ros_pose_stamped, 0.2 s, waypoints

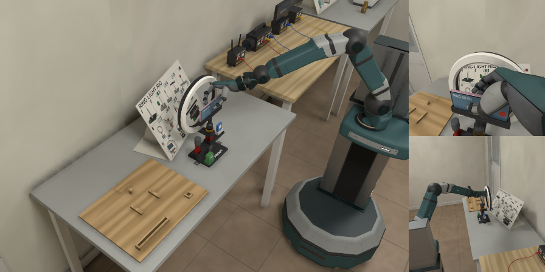R 536 -545 268, 71 -12 -70, -3 -99 14, 25, tips 15 27 124, 21 66 125, 4 67 125. Base. Camera 1562 126 1148, -63 -43 -65, -58 81 3
pose: {position: {x: 0.5360, y: -0.5455, z: 0.2680}, orientation: {x: 0.921, y: 0.011, z: 0.382, w: 0.069}}
gripper: {position: 0.0245}
thumb: {thumb_x: 0.0152, thumb_y: 0.0271, thumb_z: 0.1242}
index: {index_x: 0.0213, index_y: 0.0664, index_z: 0.1252}
middle: {middle_x: 0.0039, middle_y: 0.0667, middle_z: 0.1252}
base: {forward: 0.0000, left: 0.0000, turn_left: 0.000}

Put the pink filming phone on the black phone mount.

pose: {position: {x: 0.5442, y: -0.5358, z: 0.2925}, orientation: {x: 0.906, y: 0.025, z: 0.412, w: 0.097}}
thumb: {thumb_x: 0.0151, thumb_y: 0.0272, thumb_z: 0.1242}
index: {index_x: 0.0214, index_y: 0.0665, index_z: 0.1252}
middle: {middle_x: 0.0039, middle_y: 0.0668, middle_z: 0.1251}
